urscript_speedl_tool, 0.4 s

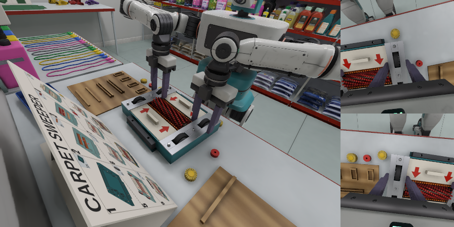R -18 370 578, 0 100 0, 65 0 -76, 61. L 143 370 391, 0 100 0, 65 0 -76, 61. Base. Camera 428, 5 65 76, 100 -8 0

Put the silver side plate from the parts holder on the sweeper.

speedl(in_tool([0.000, 0.000, 0.003, 0.00, 0.00, 0.00]), a=5) # right
rq_move(111) # right
speedl(in_tool([0.000, 0.000, 0.004, -0.01, 0.00, 0.00]), a=5) # left
rq_move(111) # left
set_base([0.000, 0.000, 0.000])
